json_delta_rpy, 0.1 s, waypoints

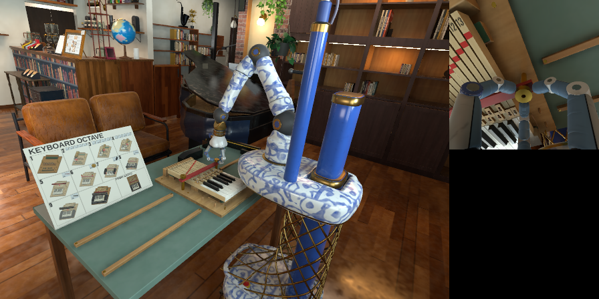R 376 60 79, 1 0 -100, -78 -62 -1, 31, tips 0 -23 133, 20 12 133, -21 12 133. Base. Camera -363 1015 650, 54 -75 -38, -79 -61 8

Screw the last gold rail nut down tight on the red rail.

{"arm": {"position": {"x": 0.3, "y": -1.0, "z": 0.2}, "rotation": {"roll": 0.1, "pitch": -0.1, "yaw": 0.1}, "grip": 0.17, "thumb": {"thumb_x": 0.0, "thumb_y": 2.5, "thumb_z": 0.0}, "index": {"index_x": -3.0, "index_y": -2.1, "index_z": -0.1}, "middle": {"middle_x": 2.7, "middle_y": -1.3, "middle_z": 0.2}}, "base": {"forward": 0.1, "left": -0.5, "turn_left": 0.0}}
